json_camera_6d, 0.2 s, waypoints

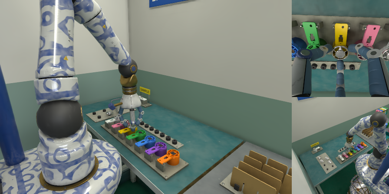R -60 122 773, 4 94 34, -19 -33 92, 42, tips 0 -29 147, 25 14 147, -25 14 146. Base. Camera 416, -1 -95 -32
{"arm": {"position": [-0.060, 0.122, 0.773], "rotation": [-0.981, 0.100, -0.166, -0.191, -0.329, 0.925], "gripper": 0.042, "thumb": [0.000, -0.029, 0.147], "index": [0.025, 0.014, 0.147], "middle": [-0.025, 0.014, 0.146]}, "base": [0.000, 0.000, 0.000]}

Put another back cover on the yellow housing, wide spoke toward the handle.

{"arm": {"position": [-0.060, 0.118, 0.771], "rotation": [-0.980, 0.102, -0.170, -0.195, -0.329, 0.924], "gripper": 0.050, "thumb": [0.000, -0.035, 0.147], "index": [0.030, 0.017, 0.147], "middle": [-0.030, 0.017, 0.146]}, "base": [0.001, 0.000, 0.000]}
